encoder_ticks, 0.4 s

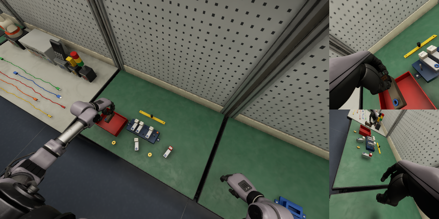R joints -17 16 125 42 -80 -44, 338 -234 1048, 0 0 -100, 57 82 0, 21, tips 15 21 124, 23 72 125, 5 43 74, -11 40 66, -27 37 59. L joints -14 41 90 41 -38 0, 403 518 982, 1 0 -100, -100 -1 -1, 17, tips 15 -29 124, 22 -61 125, 5 -61 125, -12 -43 56, -28 -40 51. Torso joints 714. Base. Camera 215 30 1806, 39 21 -90, 47 -88 0
1855,2228,3466,2526,1139,1543,21,15,21,124,23,72,125,5,43,74,-11,40,66,-27,37,59,1886,2512,3068,2511,1615,2050,17,15,-29,124,22,-61,125,5,-61,125,-12,-43,56,-28,-40,51,714,0,0,2048

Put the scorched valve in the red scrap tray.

1855,2226,3465,2524,1137,1542,21,15,21,124,22,71,125,5,43,73,-12,41,65,-27,37,59,1931,2484,2955,2578,1653,1929,2,16,-46,119,21,-54,123,5,-53,122,-12,-42,56,-28,-40,51,714,0,0,2048
